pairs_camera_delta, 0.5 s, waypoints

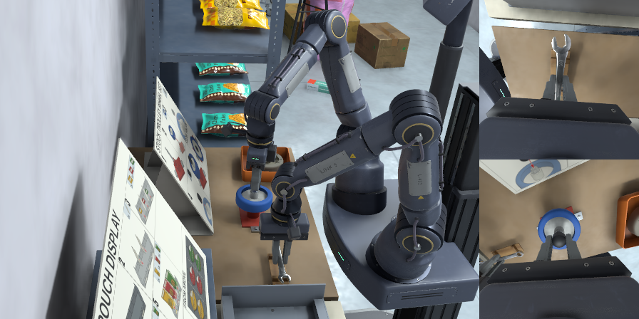R 44 60 1646, -5 85 52, 16 -51 85, 26. L 98 238 1492, -5 85 52, -100 -1 -9, 13. Camera 1025, 6 -85 -52

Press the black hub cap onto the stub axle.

R: position x=-1 y=+16 z=+10 grip=-26 | L: position x=-1 y=+18 z=+13 rotation rx=+0.2 ry=-0.1 rz=+0.3 grip=+21
